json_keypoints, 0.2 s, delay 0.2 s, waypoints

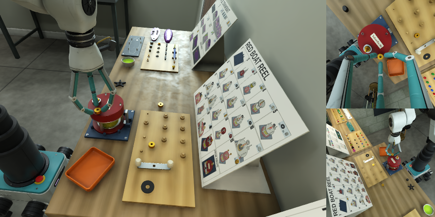R 456 -52 121, 0 0 -100, 42 -91 -1, 26, tips 0 -19 199, 16 10 199, -17 10 200. Base. Camera 662 -470 530, -2 73 -68, 99 8 6
{"arm": {"points": [456.1, -52.6, 241.5, 445.9, -31.5, 121.6, 465.1, -72.9, 121.3], "thumb": [0.0, -19.0, 199.4], "index": [16.4, 9.6, 199.2], "middle": [-17.0, 9.7, 199.7]}, "base": [0.0, 0.0, 0.000]}

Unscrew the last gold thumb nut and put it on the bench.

{"arm": {"points": [455.6, -51.9, 231.5, 453.5, -29.5, 111.4, 457.6, -74.9, 111.5], "thumb": [0.0, -18.9, 199.4], "index": [15.9, 9.8, 199.2], "middle": [-16.0, 9.5, 200.0]}, "base": [0.0, -0.2, 0.000]}
